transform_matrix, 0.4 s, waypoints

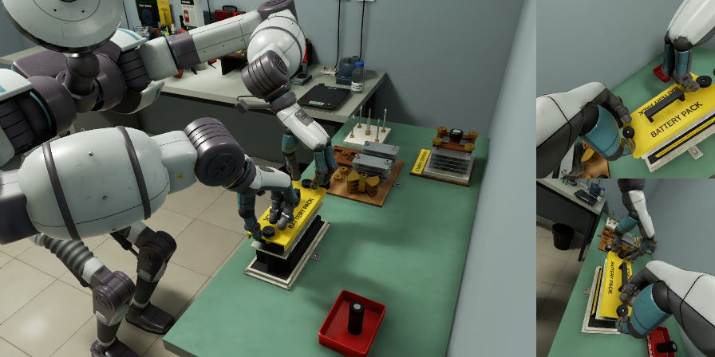R 724 -114 143, 1 -1 -100, 37 93 0, 32, tips 21 32 154, 34 84 154, 9 85 154. L 728 81 143, 0 0 -100, -99 10 0, 32, tips 21 -32 153, 34 -84 154, 9 -84 154. Base. Camera 1040 -680 674, -40 74 -54, 89 45 -5
right matrix: -0.927 0.374 0.012 0.724 0.374 0.927 -0.007 -0.114 -0.014 -0.002 -1.000 0.143; gripper: 0.032; thumb: 0.021 0.032 0.154; index: 0.034 0.084 0.154; middle: 0.009 0.085 0.154
left matrix: -0.100 -0.995 -0.005 0.728 -0.995 0.100 -0.004 0.081 0.005 0.004 -1.000 0.143; gripper: 0.032; thumb: 0.021 -0.032 0.153; index: 0.034 -0.084 0.154; middle: 0.009 -0.084 0.154
base: 0.000 0.000 0.000

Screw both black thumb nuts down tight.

right matrix: -0.945 -0.326 0.001 0.725 -0.326 0.945 0.000 -0.114 -0.001 0.000 -1.000 0.141; thumb: 0.022 0.032 0.154; index: 0.034 0.085 0.155
left matrix: 0.571 -0.821 -0.002 0.729 -0.821 -0.571 0.004 0.079 -0.004 -0.001 -1.000 0.141; thumb: 0.022 -0.031 0.153; index: 0.034 -0.085 0.154; middle: 0.009 -0.084 0.155
